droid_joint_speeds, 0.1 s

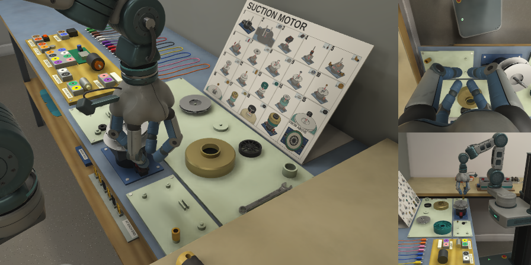R joints 81 -72 -10 134 -1 56 -42, 330 -200 923, 0 1 -100, 84 55 0, 21, tips 0 -21 156, 21 0 156, 0 20 156, -21 0 156. Torso joints 538. Base. Camera 22 -642 1349, 58 57 -58, 71 -71 1

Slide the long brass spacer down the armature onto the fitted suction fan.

[0.37, 0.44, 0.33, -0.04, 0.00, -0.29, -0.81, 0.95, 0.000, 0.013, 0.000, -0.014, 0.000, 0.000, 0.000, -0.013, 0.000, 0.011, 0.000, 0.000, 0.002, 0.000, 0.000, 0.00]
